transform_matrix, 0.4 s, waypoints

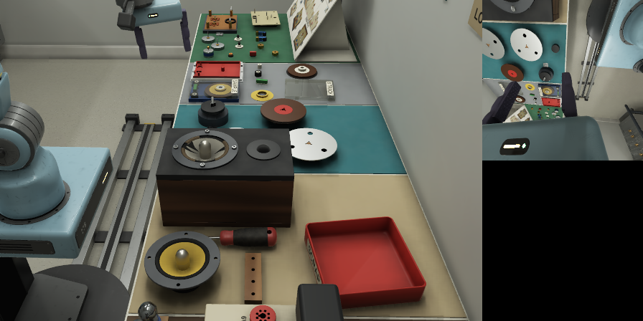R 356 45 264, 9 -5 -99, -97 -25 -7, 72. Base. Camera 570 -805 641, -3 80 -60, 100 4 -1
matrix: 0.244 -0.966 0.091 0.356 -0.967 -0.249 -0.055 0.045 0.076 -0.074 -0.994 0.264; gripper: 0.072
base: 0.000 0.000 0.000

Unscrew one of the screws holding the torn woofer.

matrix: -0.198 -0.977 0.077 0.370 -0.979 0.195 -0.052 0.040 0.035 -0.086 -0.996 0.259; gripper: 0.033
